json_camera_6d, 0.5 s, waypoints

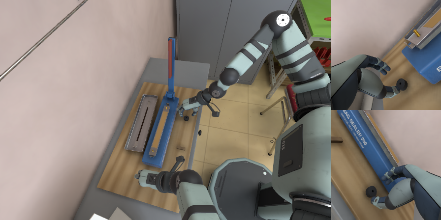R 108 20 778, -1 54 84, -100 -4 1, 41, tips 13 12 105, 20 66 105, 5 66 105, -8 34 56. L -69 268 631, -14 47 87, 97 23 3, 38, tips 13 -14 105, 20 -65 105, 5 -65 105, -8 -34 55. Base. Camera 734, -9 -54 -83
{"right": {"position": [0.108, 0.020, 0.778], "rotation": [-0.040, 0.844, -0.535, -0.999, -0.041, 0.009], "gripper": 0.041, "thumb": [0.013, 0.012, 0.105], "index": [0.020, 0.066, 0.105], "middle": [0.005, 0.066, 0.105], "ring": [-0.008, 0.034, 0.056]}, "left": {"position": [-0.069, 0.268, 0.631], "rotation": [0.190, -0.852, 0.488, 0.972, 0.234, 0.031], "gripper": 0.038, "thumb": [0.013, -0.014, 0.105], "index": [0.020, -0.065, 0.105], "middle": [0.005, -0.065, 0.105], "ring": [-0.008, -0.034, 0.055]}, "base": [0.000, 0.000, 0.000]}

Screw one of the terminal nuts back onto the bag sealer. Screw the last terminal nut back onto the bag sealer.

{"right": {"position": [0.106, 0.039, 0.808], "rotation": [-0.054, 0.836, -0.546, -0.995, 0.001, 0.099], "gripper": 0.036, "thumb": [0.012, 0.014, 0.104], "index": [0.020, 0.063, 0.105], "middle": [0.005, 0.064, 0.105], "ring": [-0.008, 0.033, 0.055]}, "left": {"position": [-0.069, 0.288, 0.664], "rotation": [0.211, -0.828, 0.519, 0.973, 0.128, -0.192], "gripper": 0.037, "thumb": [0.013, -0.015, 0.105], "index": [0.020, -0.063, 0.105], "middle": [0.005, -0.064, 0.105], "ring": [-0.009, -0.034, 0.056]}, "base": [0.000, 0.000, 0.000]}
